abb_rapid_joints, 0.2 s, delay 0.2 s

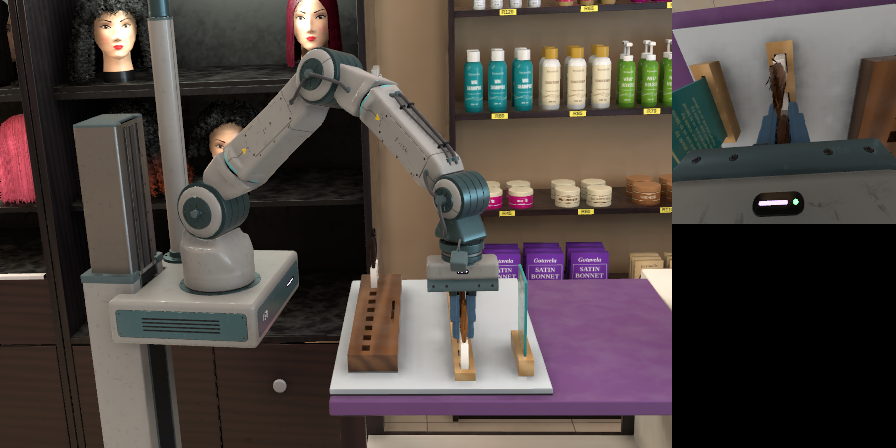R joints 15 42 -22 85 18 56 -138, 571 -287 67, 1 -1 -100, -99 -10 -1, 11. Torso joints 545. Base. Camera 659 -1633 632, -20 94 -27, 98 20 -5
MoveAbsJ [14.9,42.3,-22.3,84.5,17.7,56.0,-137.7], vmax, fine, tool0;
g_MoveTo 10.7;
Set_torso [545.0];
Set_base [0.0,0.0,0.0];

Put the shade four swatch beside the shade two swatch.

MoveAbsJ [12.5,34.0,-24.4,93.7,16.1,55.2,-138.4], vmax, fine, tool0;
g_MoveTo 0.5;
Set_base [0.1,0.0,0.0];
